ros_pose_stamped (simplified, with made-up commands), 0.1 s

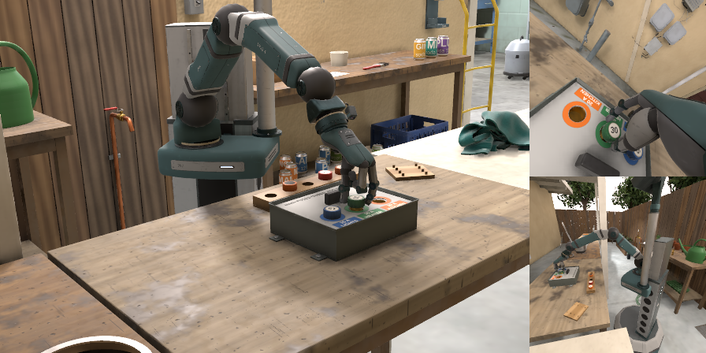R 568 484 81, 1 -1 -100, 72 69 0, 8, tips -1 30 125, 32 61 125, 7 44 70. Base. Camera 1771 571 511, -93 -21 -30, -21 98 -3
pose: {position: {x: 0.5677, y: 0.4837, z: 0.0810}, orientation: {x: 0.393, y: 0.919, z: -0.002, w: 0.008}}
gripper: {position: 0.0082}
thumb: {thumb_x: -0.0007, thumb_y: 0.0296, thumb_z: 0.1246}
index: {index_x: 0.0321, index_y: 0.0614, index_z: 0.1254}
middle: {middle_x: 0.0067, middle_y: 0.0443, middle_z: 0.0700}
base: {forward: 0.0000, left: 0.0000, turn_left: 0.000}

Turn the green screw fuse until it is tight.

pose: {position: {x: 0.5677, y: 0.4836, z: 0.0810}, orientation: {x: 0.392, y: 0.920, z: -0.002, w: 0.007}}
gripper: {position: 0.0000}
thumb: {thumb_x: 0.0087, thumb_y: 0.0386, thumb_z: 0.1242}
index: {index_x: 0.0263, index_y: 0.0511, index_z: 0.1229}
middle: {middle_x: 0.0067, middle_y: 0.0442, middle_z: 0.0701}
